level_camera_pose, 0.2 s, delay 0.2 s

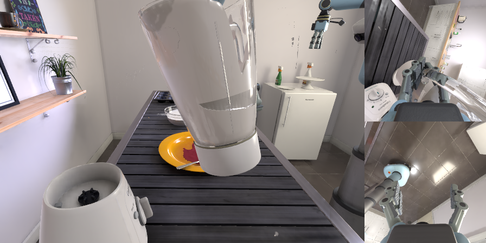R 797 0 1228, 0 100 0, 71 0 71, 104. L 121 90 315, 43 52 -74, 28 -86 -44, 1. Camera 374, 1 36 93, 100 -1 0
R699500557500600500571500571104 L530523329543552426528414456001

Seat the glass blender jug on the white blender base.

R700500557500600500571500571104 L511519320516550415519414453000
